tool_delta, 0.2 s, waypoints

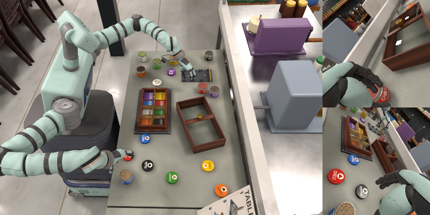R -207 920 487, 0 100 0, 73 0 68, 81, tips 13 -10 103, 20 89 104, 6 90 105. L 92 974 1015, 8 99 -9, -79 12 60, 27, tips 13 -20 104, 20 -59 105, 5 -59 105. Base. Camera 1873, -4 77 64, 100 5 0

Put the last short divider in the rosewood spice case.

R500500500t500500500i500500500m500500500 L441479506500495474500t500500500i500500500m500501500 B500500500
